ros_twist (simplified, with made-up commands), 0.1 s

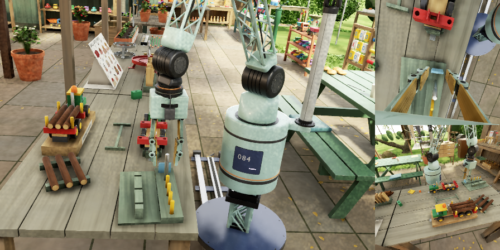R 520 -246 80, -1 0 -100, -46 89 0, 60. Base. Camera 1509 122 667, -88 -26 -40, -32 95 7

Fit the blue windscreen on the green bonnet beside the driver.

twist: {linear: {x: 0.000, y: 0.001, z: -0.052}, angular: {x: 0.00, y: 0.00, z: 0.00}}
gripper: {position: 0.060}
cmd_vel: {linear: {x: 0.000, y: 0.000}, angular: {z: 0.00}}
